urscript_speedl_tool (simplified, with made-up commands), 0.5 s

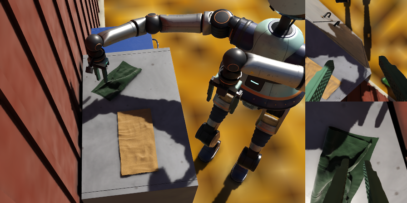R -233 1105 895, 0 100 0, -93 0 38, 26. L 235 904 618, 0 100 0, 82 0 -58, 80. Camera 1178, 0 82 57, 100 0 0

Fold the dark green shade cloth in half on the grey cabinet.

right: speedl(in_tool([-0.002, 0.020, 0.035, -0.05, 0.28, 0.38]), a=5)
right: rq_move(167)
left: speedl(in_tool([0.000, 0.000, 0.000, 0.00, 0.00, 0.00]), a=5)
left: rq_move(0)
